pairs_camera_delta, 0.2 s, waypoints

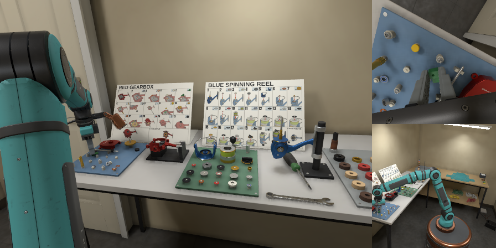R -408 116 974, 8 94 33, -41 -27 87, 17. Base. Camera 430, -7 -94 -33

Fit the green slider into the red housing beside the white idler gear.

position x=+16 y=-20 z=-7 rotation rx=-1.3 ry=-15.0 rz=-5.3 grip=-2
